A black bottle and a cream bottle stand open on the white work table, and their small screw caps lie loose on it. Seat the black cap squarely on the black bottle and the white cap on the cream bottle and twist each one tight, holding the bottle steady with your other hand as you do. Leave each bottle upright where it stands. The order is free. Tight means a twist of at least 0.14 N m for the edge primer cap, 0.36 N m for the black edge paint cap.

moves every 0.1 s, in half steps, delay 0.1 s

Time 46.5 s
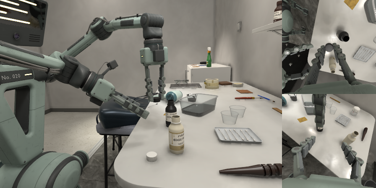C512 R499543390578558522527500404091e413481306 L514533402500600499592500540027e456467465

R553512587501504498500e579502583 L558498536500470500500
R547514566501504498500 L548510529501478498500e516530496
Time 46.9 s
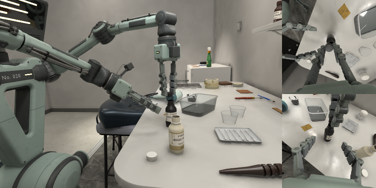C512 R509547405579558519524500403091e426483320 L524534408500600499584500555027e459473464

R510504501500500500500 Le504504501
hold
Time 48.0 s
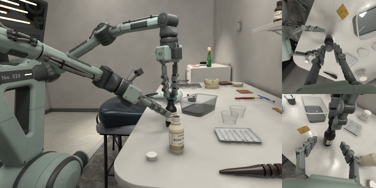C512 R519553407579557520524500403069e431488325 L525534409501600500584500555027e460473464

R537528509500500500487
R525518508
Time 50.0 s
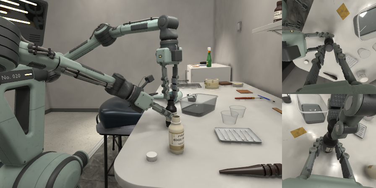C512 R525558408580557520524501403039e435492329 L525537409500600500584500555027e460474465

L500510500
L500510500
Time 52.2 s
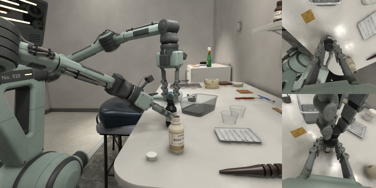C512 R525558408580557520524500403039e435493328 L525539409500600500575500434027e463481468

L500504500500590500500
L501504498500590500500
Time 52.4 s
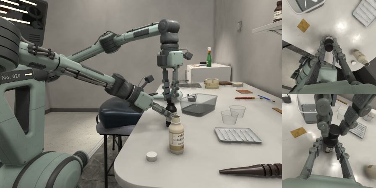C512 R525558408580557520524500403039e435493328 L525539409500600500540500408027e464484468

L501504498500590500500
L500504500500588500500
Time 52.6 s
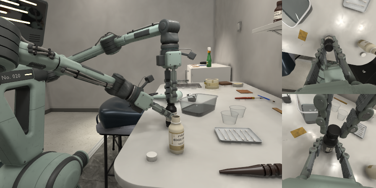C512 R525558408580557520524501403039e435493328 L525539409499600500506500400027e465485468

L500504500498588499500
L500504500498590499500
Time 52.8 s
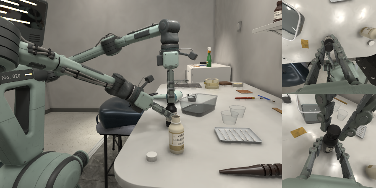C512 R525558408580557520524500403039e435493329 L525539409499600500473500404027e465487468

L500504500500590500500
L501504498500588500500
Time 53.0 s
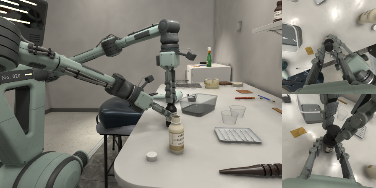C512 R525558408580557520524500403039e435492329 L525539409499600500441500419027e466488468

L500504500500590500500
L500504500500590500500
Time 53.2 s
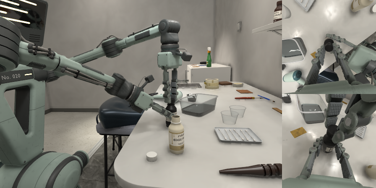C512 R525558408580557520524500403039e435492329 L525540409500600501417500444027e466489468

L500504500498588499500
L500504500500590500500
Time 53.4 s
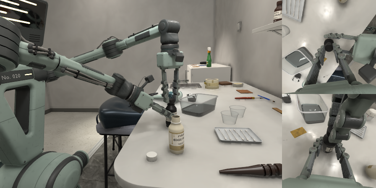C512 R525558408580557520524500403039e435492329 L525540409500600500403500475027e466490469

L500502500500590500500
L498502499500590500500
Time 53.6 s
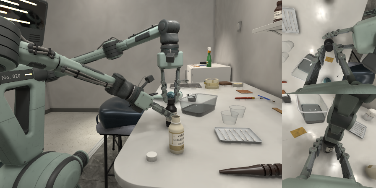C512 R525558408580557520524500403039e435492329 L525540409500600501400500509027e467491469

L500504500500590500500
L500504500500588500500
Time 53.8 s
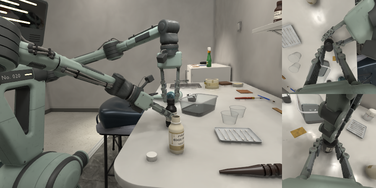C512 R525558408580557520524500403039e435493329 L525540409500600501410500543027e467492469

L500502500500588500500
L500504500500590500500
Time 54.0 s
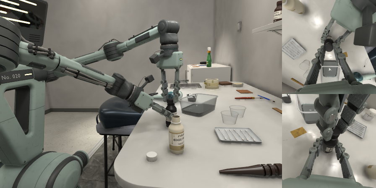C512 R525558408580557520524500403039e435492329 L525540409500600501423500564027e467493469

L500504500500590500500
L500504500500588500500
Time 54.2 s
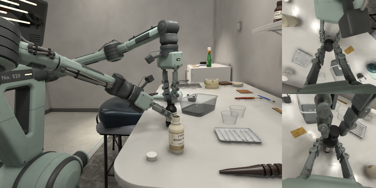C512 R525558408580557520524501403039e435493329 L525540409501600501458500591027e467494469

L500504500500588500500
L500504500500590500500
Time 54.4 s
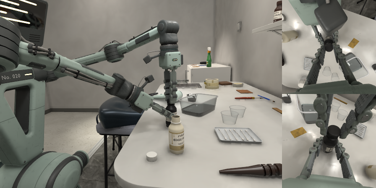C512 R525558408580557520524501403039e435493329 L525540409501600500491500600027e467495470

L500504500500590500500
L500504500500586500500
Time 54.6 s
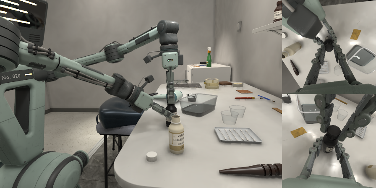C512 R525558408580557520524501403039e435493328 L525540409501600500525500597027e468496470

L500504500500558500500
L500504500500522500500
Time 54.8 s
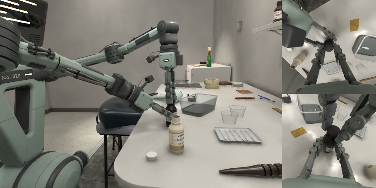C512 R525558408580557520524500403039e435493328 L525540409501600500548500588027e468496470

L500504500500504500500
hold
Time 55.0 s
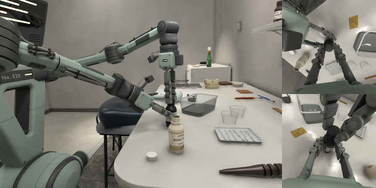C512 R525558408580557520524500403039e435493329 L525540409501600500550500587027e468496470

L500504500500500500510
L500504500500500500509
hold
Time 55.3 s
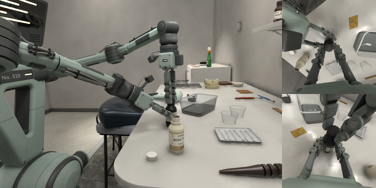C512 R525558408580557520524500403039e435493329 L525540409501600500550500587027e468497470

hold
L500500500500496500500
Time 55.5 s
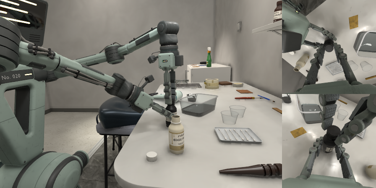C512 R525558408580557520524500403039e435492329 L525541409501600500550500587037e468497470

L500500500500476500500e501492496
L500500500500452500500
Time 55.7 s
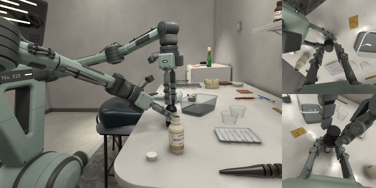C512 R525558408580557520524500403039e435492329 L525541409500600500547500588036e468496470

L501498498500440500500
L500498500500438500500
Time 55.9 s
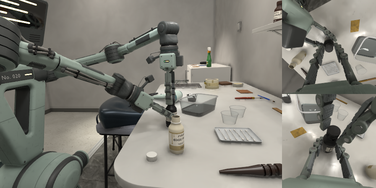C512 R525558408580557520524500403039e435492329 L525540409501600500527500596036e468496470

L500500500500450500500
L500500500500468500500
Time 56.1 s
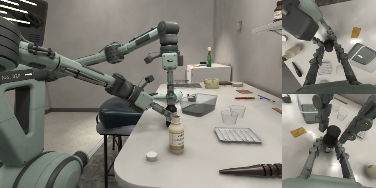C512 R525558408580557520524500403039e435492329 L525540409501600500504500600036e468496470

L500500500500484500500
hold
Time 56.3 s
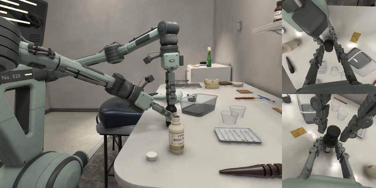C512 R525558408580557520524500403039e435492329 L525540409501600500494500600036e468496470

L500500500
L500500500500502500464
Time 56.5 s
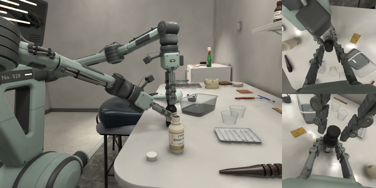C512 R525558408580557520524500403039e435492329 L525540409501600500493500600036e468496470

hold
hold
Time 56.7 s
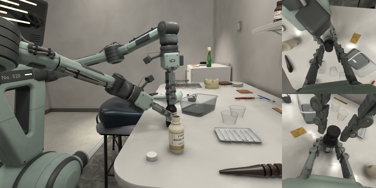C512 R525558408580557520524500403039e435492329 L525540409501600500494500600035e468496470

hold
L500500500
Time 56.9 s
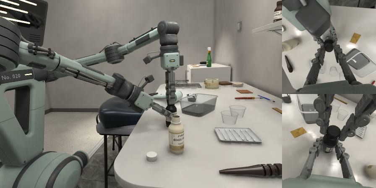C512 R525558408580557520524500403039e435492329 L525540409501600500494500600028e468496470

hold
L500500500500502500500
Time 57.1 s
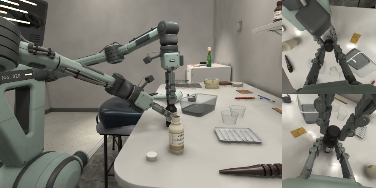C512 R525558408580557520524500403039e435492329 L525540409501600500494500600027e468496470

L500500500500528500500e500496500
L500500500500560500500
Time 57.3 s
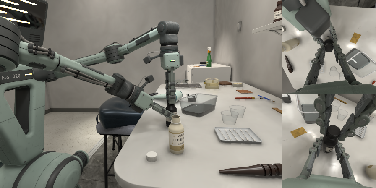C512 R525558408580557520524500403039e435492329 L525540409501600500503500600027e468496470

L500500500500562500500
L500500500500544500500
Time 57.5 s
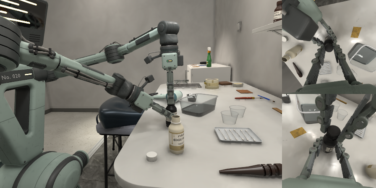C512 R525558408580557519523500403039e435492329 L525540409501600500526500597027e468496470

L500500500500530500500
L500500500500524500500
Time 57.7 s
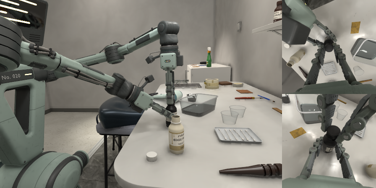C512 R525558408580557519522500403039e435492329 L525540409501600500536500593027e468496470

L498500499500516500500
hold
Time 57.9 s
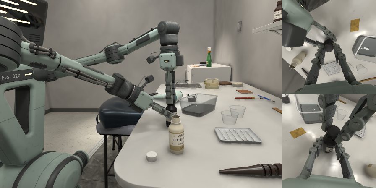C512 R525558408580557518522500402039e435492329 L525540409501600500541500591027e468497470

hold
R500500500500496500521 L500500500500504500519
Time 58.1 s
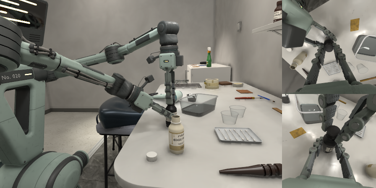C512 R525558408580557518522500402039e435493329 L525540409501600500541500591027e468497470

hold
hold
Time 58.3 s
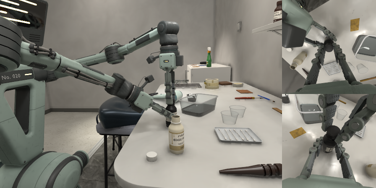C512 R525558408580557518522500402039e435493329 L525540409501600500541500591028e468497470

hold
hold
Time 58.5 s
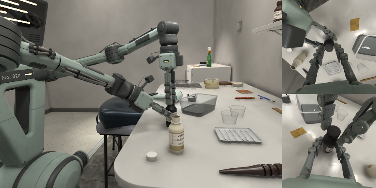C512 R525558408580557519523500403054e435492329 L525540409501600500542500591046e468497470

hold
R499500502500498500505
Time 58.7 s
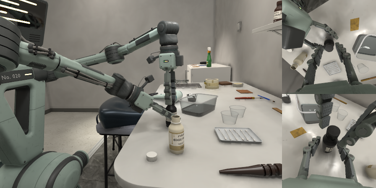C512 R525558408580557520524500403060e435492329 L525540409501600500542500591046e468497470

R486492498 L500490500500480500500e499488496
R467482490500498500505 L500476500499454502503e496480493
